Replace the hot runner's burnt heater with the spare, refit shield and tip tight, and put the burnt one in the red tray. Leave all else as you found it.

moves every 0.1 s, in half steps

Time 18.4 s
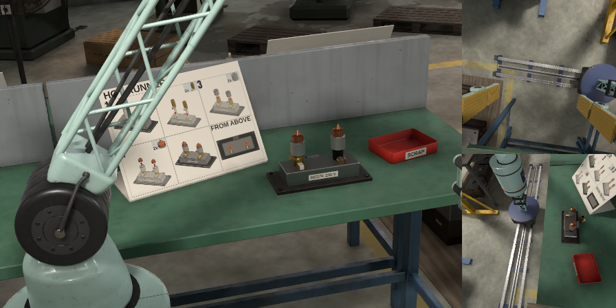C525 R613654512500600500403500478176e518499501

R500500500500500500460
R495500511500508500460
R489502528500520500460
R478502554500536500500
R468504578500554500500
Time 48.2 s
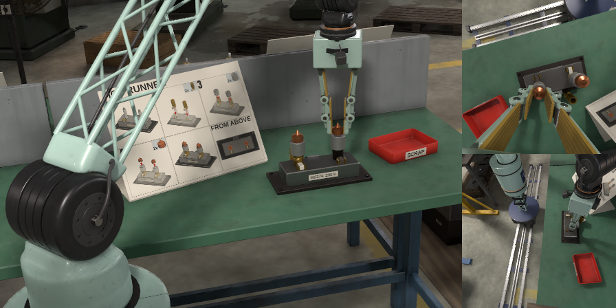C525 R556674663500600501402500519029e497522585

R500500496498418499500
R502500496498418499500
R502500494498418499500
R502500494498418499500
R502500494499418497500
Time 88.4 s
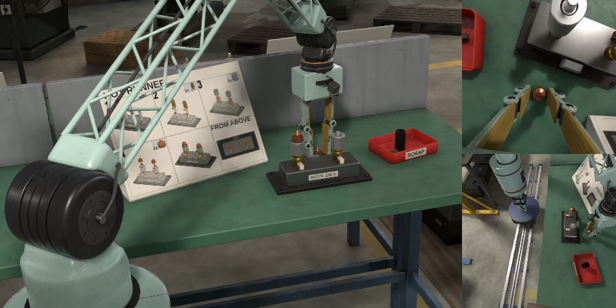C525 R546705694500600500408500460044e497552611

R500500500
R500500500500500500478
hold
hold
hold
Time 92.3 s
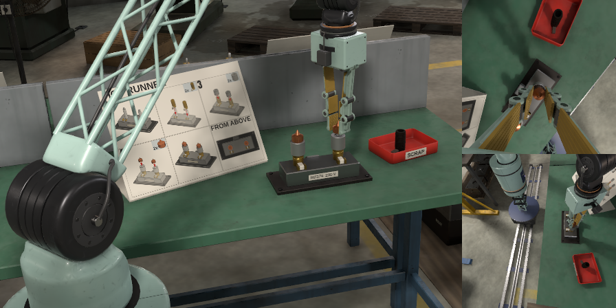C525 R557673662500600500562500422029e497522585

R500508500
hold
hold
R499506502
R498504504
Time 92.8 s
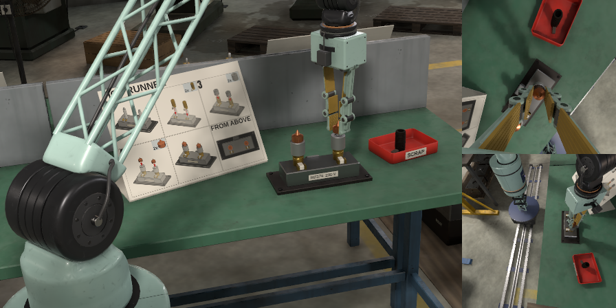C525 R557673662500600500562500422029e497522585

R497504503
hold
R499500497
R500498496
R502498496
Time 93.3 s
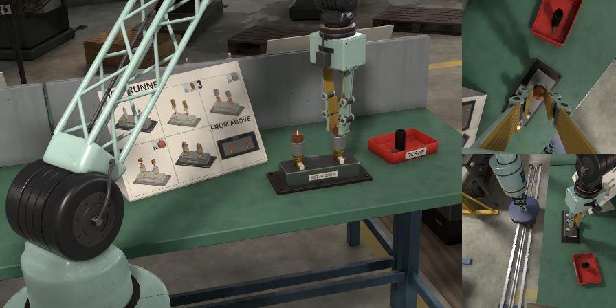C525 R556673662500600500562500422029e497522585

hold
R503500497
R504500500500500500500
hold
R502500501
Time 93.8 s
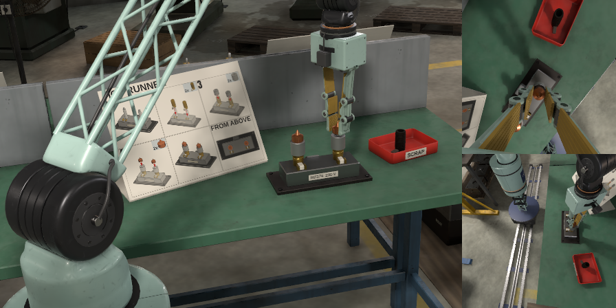C525 R556673663500600500562500422029e497522585

R501500503
R499500502
R500502500
R501502498
R501502498
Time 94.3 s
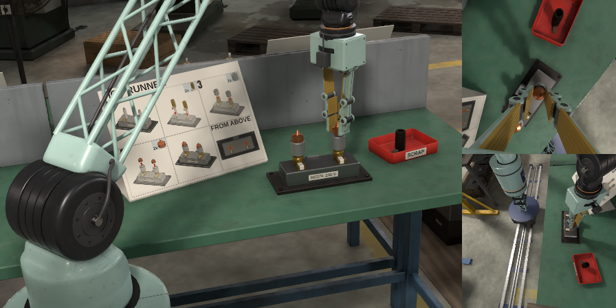C525 R556674663500600500562500422029e497522585

hold
hold
R501502498500534500500
R501502498500566500500
R501502498500580500500
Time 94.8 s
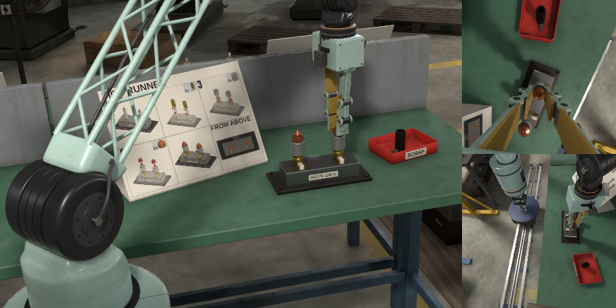C525 R556674663500600500535500406029e497522585

R501502498500582500500
R501502498500582500500
R501502498500582500500
R501502498500582500500
R501502498500582500500
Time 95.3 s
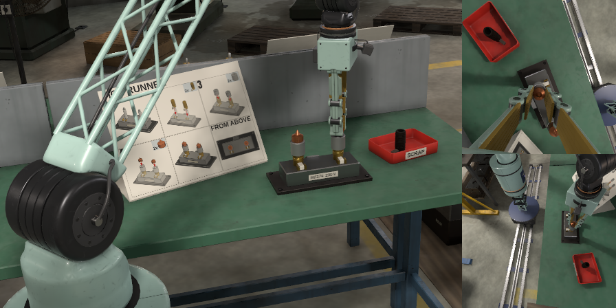C525 R556674663500600500468500405029e497522586

R501502498500582500500
R501502498500582500500
R501502498500582500500
R501502498500582500500
R501502498500582500500
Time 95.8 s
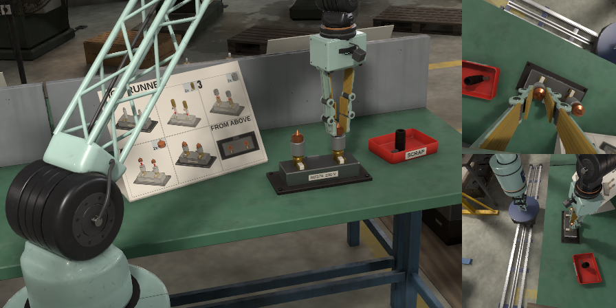C525 R556674662500600500409500459029e497522586

R501502498500582500500
R501502498500582500500
R501502498500582500500
R501502498500582500500
R501502498500580500500
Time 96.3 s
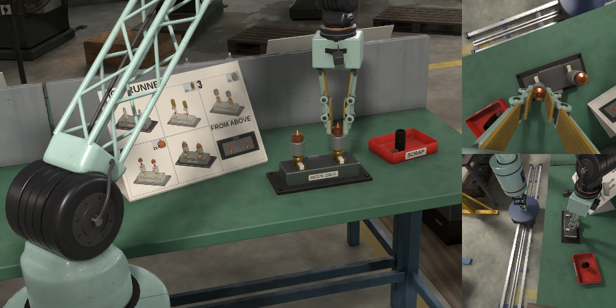C525 R556674662500600500406500533029e497522585

R501502498500580500500
R501502498500582500500
R501502498500582500500
R501502498500582500500
R501502498500582500500
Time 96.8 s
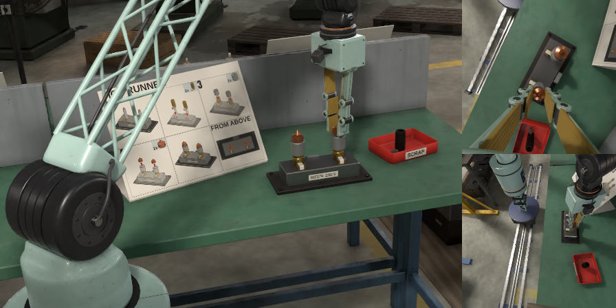C525 R556674662500600500453500589029e497522585

R501502498500582500500
R501502498500582500500
R501502498500582500500
R501502498500582500500
R501502498500582500500
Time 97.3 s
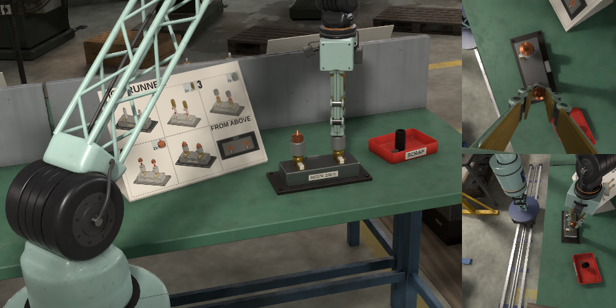C525 R556674663500600500527500596029e497522585

R501502498500582500500
R501502498500582500500
R501502498500582500500
R501502498500574500510
R501502498500546500509
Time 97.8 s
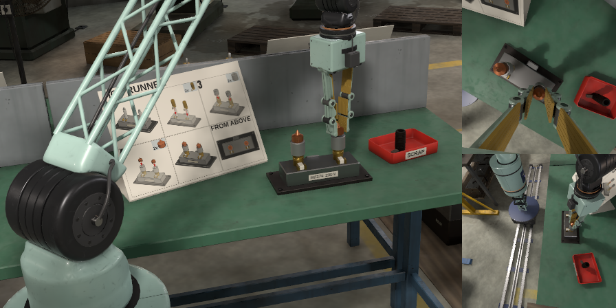C525 R556674663500600500583500556029e497522586

hold
hold
hold
hold
hold
R500500500500494500500
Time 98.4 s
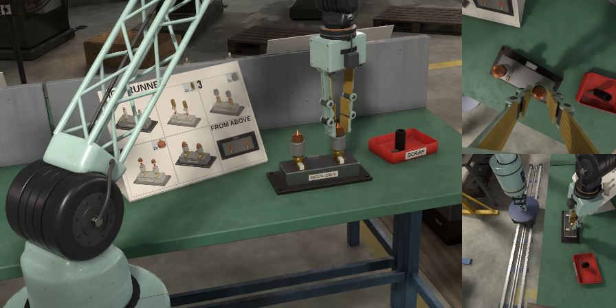C525 R556674662500600500584500554038e497522585

R500500500500468500500
R500500500500438500500
R500500500500420500500
R500500500500418500500
R500500500500420500500
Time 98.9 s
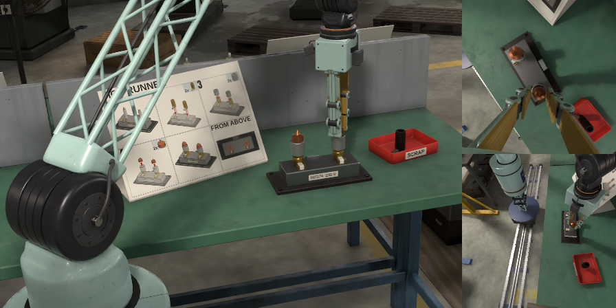C525 R556674662500600500537500593038e497522585

R500500500500420500500
R500500500500420500500
R500500500500420500500
R500500500500420500500
R500500500500420500500
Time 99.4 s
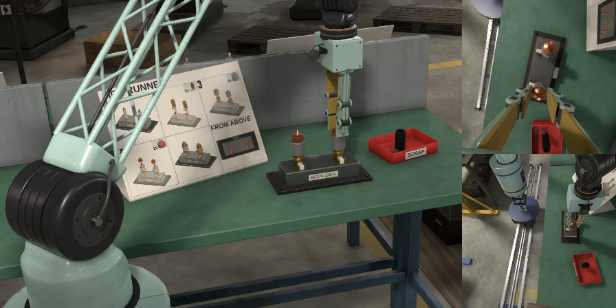C525 R556674662500600500464500593038e497522585

R500500500500420500500
R500500500500418500500
R500500500500418500500
R500500500500420500500
R500498500501420498500
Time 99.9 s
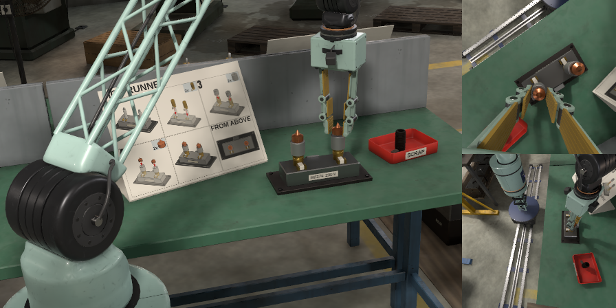C525 R556674662500600500413500550038e497522585

R500498500501420498500
R500500500500420500500
R500502500500420500500
R500500500500420500500
R500498500500420500500
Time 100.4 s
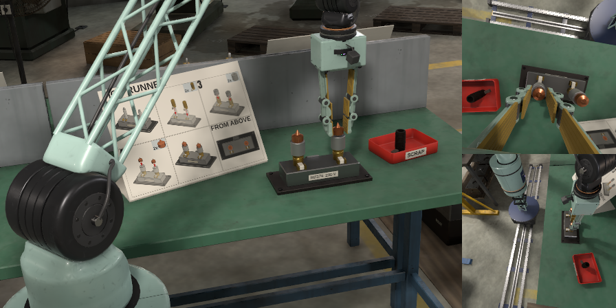C525 R556674662500600500405500470038e497522585

R502500501500420500500
R500502500500420500500
R500500500500420500500
R500500500500418500500
R500500500501420498500
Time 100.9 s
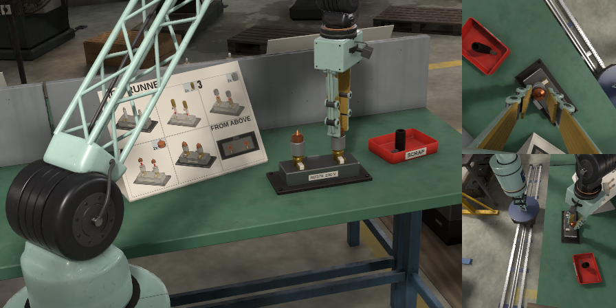C525 R556674662500600500452500412038e497522585

R500498500501420498500
R500498500500420500500
R500500500500420500500
R500502500500420500500
R500500500500420500500
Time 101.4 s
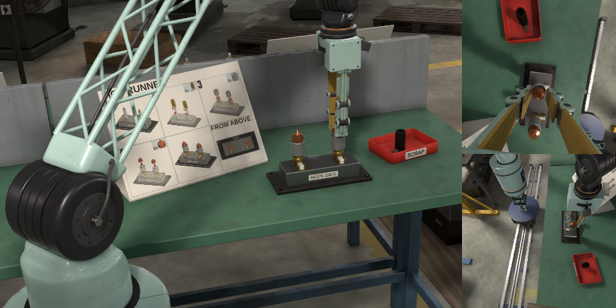C525 R556674662500600500517500402038e497522585

R500500500500420500500
R500500500500428500484
R500500500500456500500
R500500500
hold
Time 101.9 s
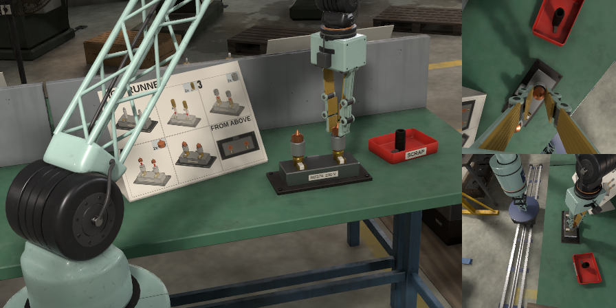C525 R556674663500600500563500422029e497522585

hold
hold
R501498498500508500500
R501498498500538500490
R501498498500566500500
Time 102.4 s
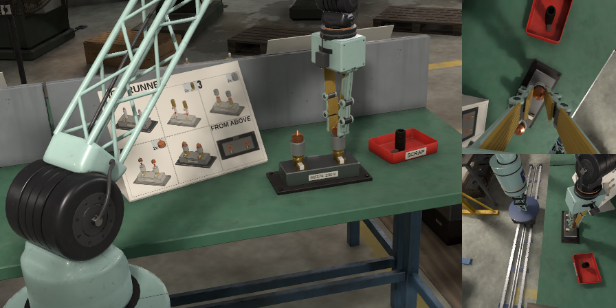C525 R556674663500600500547500412029e497522585

R501498498500580500500
R501498498500582500500
R501498498500582500500
R501498498500582500500
R501498498500582500500
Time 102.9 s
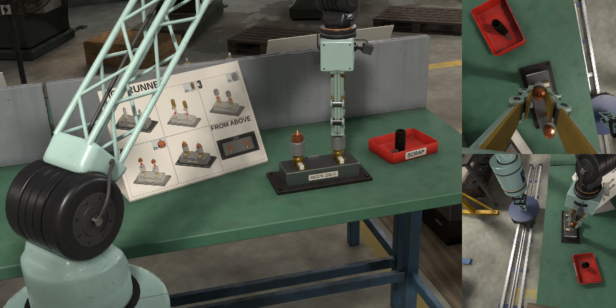C525 R556674663500600500475500403028e497522585

R501498498500584500500
R501498498500584500500
R501498498500582500500
R501498498500582500500
R501498498500582500500
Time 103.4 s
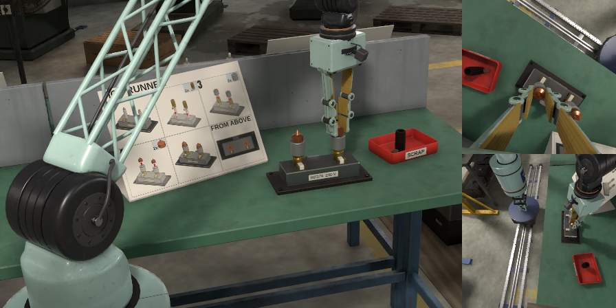C525 R556674663500600500415500447028e497522585

R501498498500582500500
R501498498500582500500
R501498498500584500500
R501498498500584500500
R501498498500582500500
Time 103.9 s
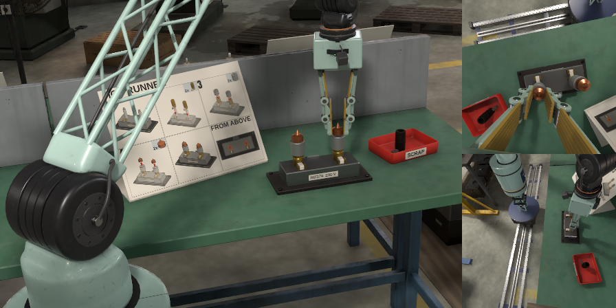C525 R556674663500600500401500513028e497522586

R501498498500582500500
R501498498500582500500
R501498498500582500500
R501498498500582500500
R501498498500582500500
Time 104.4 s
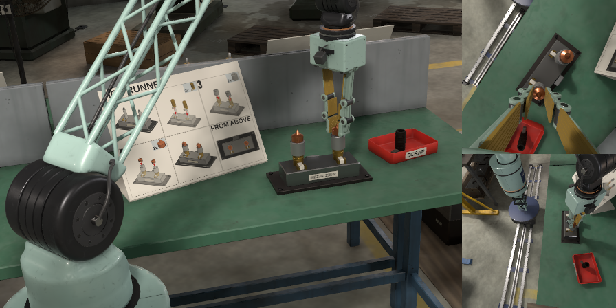C525 R556674663500600500442500581028e497522586

R501498498500582500500
R501498498500584500500
R501498498500582500500
R501498498500582500500
R501498498500582500500
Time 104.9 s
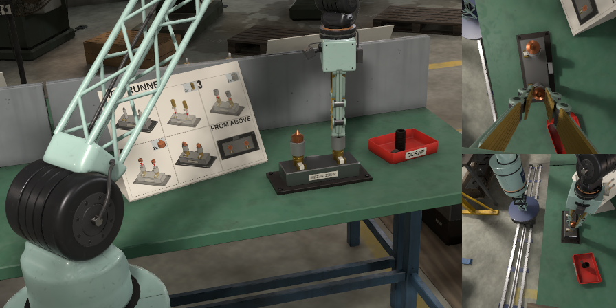C525 R556674663500600500506500600028e497522586

R501498498500584500500
R501498498500584500500
R501498498500582500500
R501498498500582500500
R501498498500572500510
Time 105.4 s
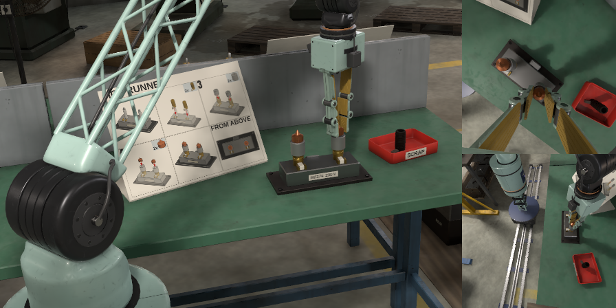C525 R556674663500600500573500568028e497523586

R501498498500542500500
hold
R500500500501502498500
hold
R500500500500500500500
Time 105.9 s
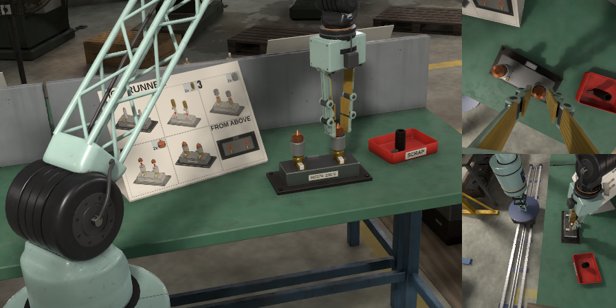C525 R556674662500600500584500554039e497522585

hold
hold
hold
R500500500500466500500
R500500500500434500500
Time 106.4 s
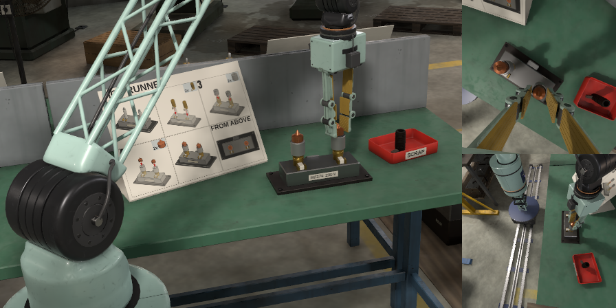C525 R556674662500600500574500567039e497522586

R500500500500420500500
R500500500500418500500
R500500500500420500500
R500500500500420500500
R500500500500420500500
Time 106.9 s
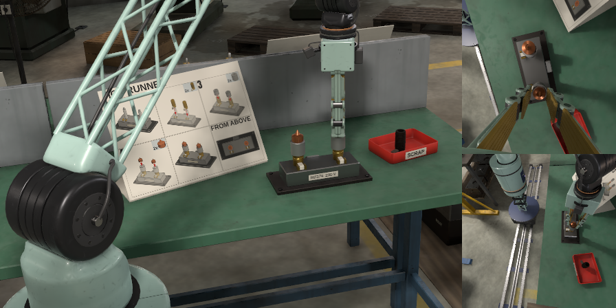C525 R556674662500600500516500599039e497522585

R500500500500420500500
R500500500500418500500
R500500500500418500500
R500500500500420500500
R500500500500420500500
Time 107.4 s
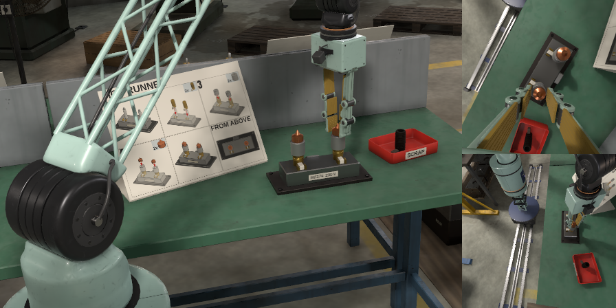C525 R556674662500600500444500583039e497522585

R500500500500420500500
R500500500500420500500
R500500500500420500500
R500500500500420500500
R500500500500420500500
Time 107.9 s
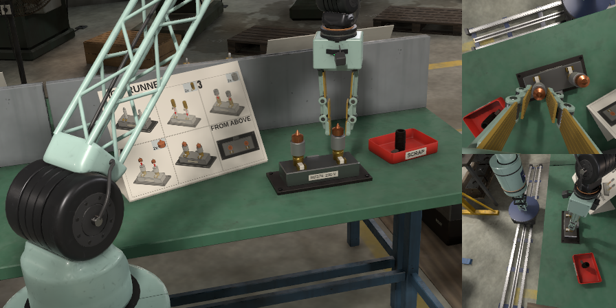C525 R556674662500600500401500514039e497522585

R500500500500420500500
R500500500500420500500
R500500500501420498500
R500500500501420498500
R500500500500420500500
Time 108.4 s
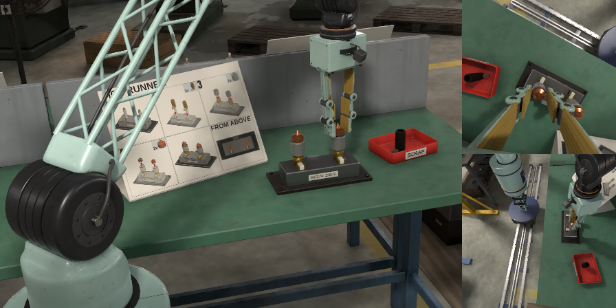C525 R556674662500600500418500443039e497522585

R500500500500420500500
R500500500500420500500
R500498500500420500500
R500500500500420500500
R500502500500420500500
